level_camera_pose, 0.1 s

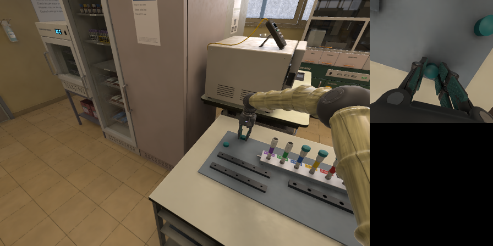R 352 642 814, 0 100 0, -87 0 49, 29. Base. Camera 672, 0 56 83, 100 0 0
R588661454500600500413500549029 B500500500

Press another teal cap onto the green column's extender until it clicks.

R588657453500600500413500549019
